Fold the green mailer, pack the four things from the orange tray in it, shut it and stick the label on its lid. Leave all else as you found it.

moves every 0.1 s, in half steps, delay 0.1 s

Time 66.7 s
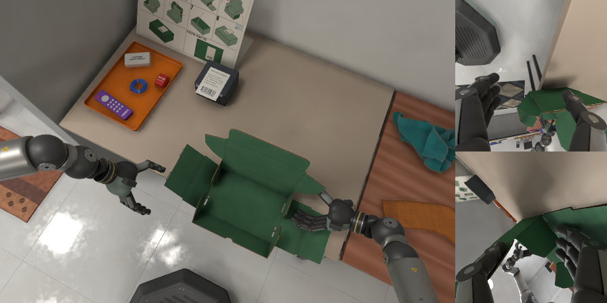C569 R564720293417540540502573432086t500447645i523549647m500551647r477551647e598645197 L453718304551586496542479589106t500563645i523439647m500439647r477439647e351632281

Rt500501501 L556518468516494496500t500504500i500496500m500496500r500496500
Ri500516497 L556486468523486503500t500501500i500499500m500499500r500499500e532494531
L553474473526480504500t500504500i500496500m500496500r500496500
Rt500501500i500516497 L552478477525476502500t500507500i500493500m500494500r500493500
L547488480523474503500t500507501i500490500m500491500r500492500
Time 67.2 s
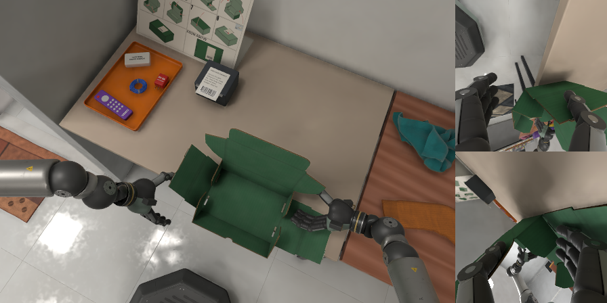C569 R564720293417539540502573432086t500447645i523550646m500551647r477551647e598645197 L467718298551584516532464587115t500567645i523434647m500434647r477434647e358633287

L543494481523472503500r500493500
Ri500517498 L541498484521472503500t500505500e627490564
L541498484517472504500t500505499m500499500r500499500e663482561
L540496488511472503500e683470548
L539496493507470504500t500502499e694462527
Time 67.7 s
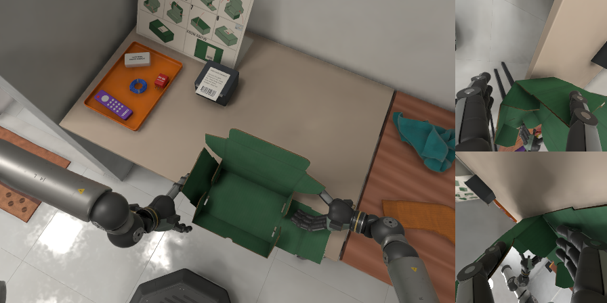C569 R564720293417539540502573432086t500447645i523550647m500551647r477551647e598645197 L479717294542580543511448585126t500577645i523425647m500426647r477426647e388631302

L540492496504468507500e690452503
L543490498500466508500e675448482
Ri500517497 L543490500497464511500t500499500e641446470
L544486502492464510500e606446464
Rt500502499 L544486502490466509500e578452465
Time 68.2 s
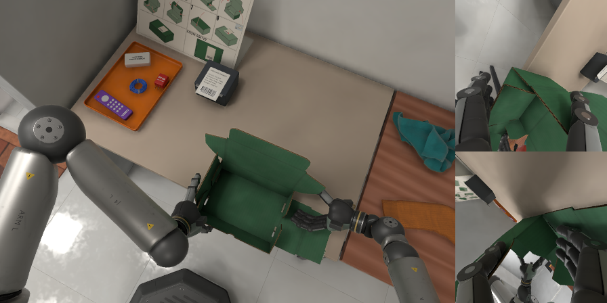C569 R564720293417539540502573432086t500447645i523550647m500551647r477551647e598645197 L491715293522582553489448585126t500577644i523426647m500426647r477426647e433619302

L547486505487470507500t500499500r500501500e560460467
Ri500518497 L534492504489478505500e534474479
Rt500501500 L515496501
Lr500503501
hold
